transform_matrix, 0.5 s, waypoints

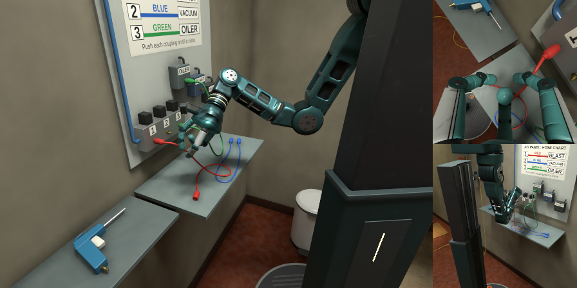R 66 475 153, -8 53 -84, 99 -1 -10, 32, tips 0 -26 147, 22 13 152, 18 -11 99. Base. Camera -584 418 502, 89 -3 -45, -5 -100 -2
matrix: 0.061 0.995 -0.080 0.066 0.845 -0.009 0.534 0.475 0.531 -0.100 -0.842 0.153; gripper: 0.032; thumb: 0.000 -0.026 0.147; index: 0.022 0.013 0.152; middle: 0.018 -0.011 0.099
base: 0.000 0.000 0.000

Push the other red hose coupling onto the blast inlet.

matrix: -0.402 0.818 -0.411 0.053 0.741 0.554 0.379 0.454 0.538 -0.153 -0.829 0.039; index: 0.022 0.013 0.151; middle: 0.019 -0.010 0.099
